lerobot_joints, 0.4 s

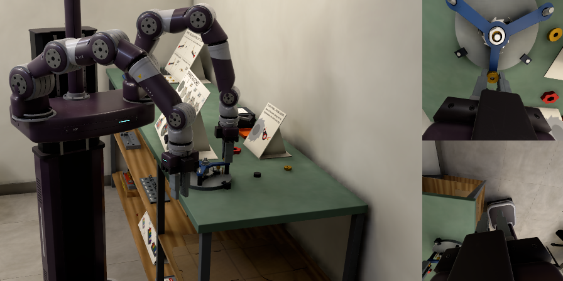R joints -28 55 7 70 0 47 29, 514 51 117, 1 0 -100, -1 -100 0, 21. L joints 42 14 53 97 1 16 -157, 294 398 76, 1 0 -100, -91 41 -1, 25. Torso joints 794. Base. Camera 1616 -700 756, -74 58 -34, 60 80 4
{"right_j1.pos": -27.9, "right_j2.pos": 55.1, "right_j3.pos": 7.4, "right_j4.pos": 70.4, "right_j5.pos": -0.2, "right_j6.pos": 46.7, "right_j7.pos": 28.5, "right_grip.pos": 22, "left_j1.pos": 42.1, "left_j2.pos": 14.5, "left_j3.pos": 52.7, "left_j4.pos": 96.5, "left_j5.pos": 1.0, "left_j6.pos": 15.5, "left_j7.pos": -157.4, "left_grip.pos": 27, "t1.pos": 793.6, "forward.pos": 0.0, "left.pos": 0.0, "turn_left.pos": 0.0}

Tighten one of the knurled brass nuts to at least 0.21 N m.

{"right_j1.pos": -27.9, "right_j2.pos": 55.2, "right_j3.pos": 7.3, "right_j4.pos": 70.2, "right_j5.pos": -0.2, "right_j6.pos": 46.8, "right_j7.pos": 28.5, "right_grip.pos": 22, "left_j1.pos": 42.0, "left_j2.pos": 14.7, "left_j3.pos": 52.5, "left_j4.pos": 96.7, "left_j5.pos": -0.7, "left_j6.pos": 15.3, "left_j7.pos": -140.8, "left_grip.pos": 43, "t1.pos": 793.6, "forward.pos": 0.0, "left.pos": -0.1, "turn_left.pos": 0.0}
